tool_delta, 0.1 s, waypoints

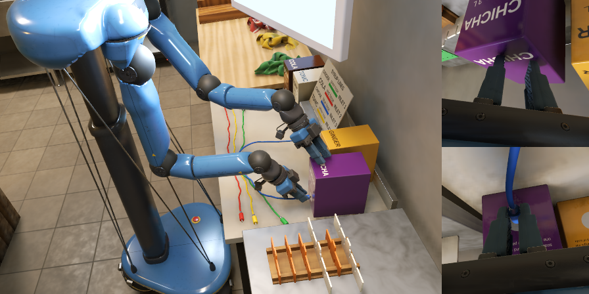R 163 998 904, 62 79 1, -2 0 100, 14. L 229 850 927, 51 75 -41, 63 0 78, 28. Base. Camera 1838, -8 64 77, 99 12 0

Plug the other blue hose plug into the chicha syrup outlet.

R478500513500497501486 L521497517500504500500 B500500500
